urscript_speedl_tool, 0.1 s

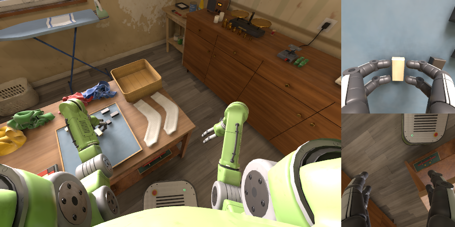R 260 670 277, 0 100 0, -100 0 -8, 126, tips 18 -74 147, 18 74 147, -18 74 147, -18 -74 147. L -443 723 336, 0 100 0, 65 0 76, 28, tips 18 22 130, 18 -22 130, -18 -23 130, -18 22 130. Base. Camera 741, 0 84 55, 100 0 0

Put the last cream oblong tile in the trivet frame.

speedl(in_tool([0.000, 0.000, 0.000, 0.00, 0.00, 0.00]), a=5) # right
rq_move(0) # right
set_thumb([0.000, 0.000, 0.000]) # right
set_index([0.000, 0.000, 0.000]) # right
set_middle([0.000, 0.000, 0.000]) # right
set_ring([0.000, 0.000, 0.000]) # right
speedl(in_tool([0.000, -0.002, 0.007, 0.00, 0.00, 0.00]), a=5) # left
rq_move(214) # left
set_thumb([0.000, 0.000, 0.000]) # left
set_index([0.000, 0.000, 0.000]) # left
set_middle([0.000, 0.000, 0.000]) # left
set_ring([0.000, 0.000, 0.000]) # left
set_base([0.000, 0.000, 0.00])
